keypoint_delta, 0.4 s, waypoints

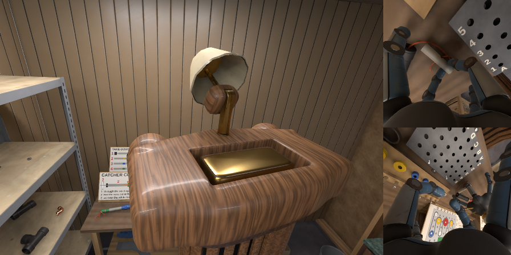R 358 929 1137, -31 95 -5, -94 -31 -15, 24, tips 0 -22 163, 144 0 159, 0 22 163, -146 0 158. L 149 1087 1072, 0 100 0, 100 1 7, 16, tips 0 17 179, 115 0 177, 0 -19 179, -116 0 177. Base. Camera 1127, 2 39 92, 100 -5 0

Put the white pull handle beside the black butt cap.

R499500501497498499505501500t500500500i502500498m500500500r500500500 L506518500485500499515500501t500492496i500500500m500512494r500500499 B500501500
